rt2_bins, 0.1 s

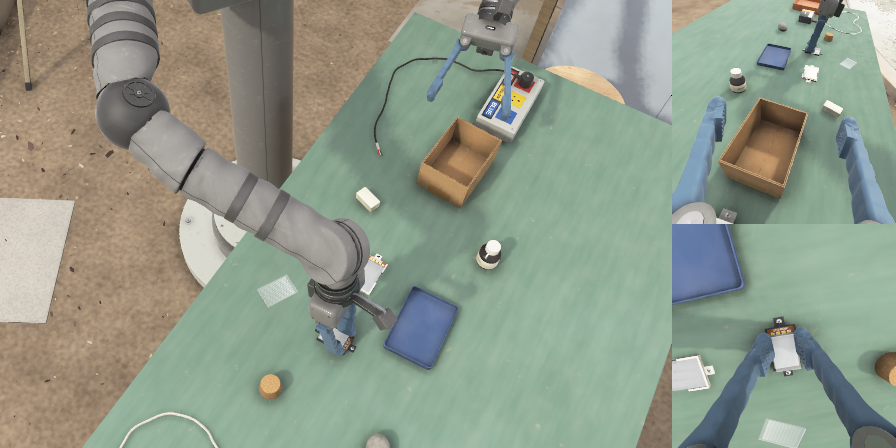R 685 -144 24, 15 3 -99, 55 -83 5, 24. L 419 242 157, 66 -63 -41, -71 -70 -5, 124. Camera 1057 -408 1144, -44 27 -86, 44 90 6

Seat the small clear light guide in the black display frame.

0 128 128 127 128 128 128 211 128 128 128 128 128 128 0
